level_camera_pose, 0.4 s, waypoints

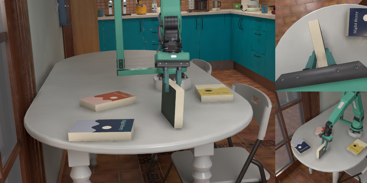R 104 311 1292, -2 96 -29, -98 -7 -16, 28. Camera 420, -1 24 97, 100 4 0
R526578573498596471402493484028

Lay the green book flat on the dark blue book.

R526572573497592460406511533000
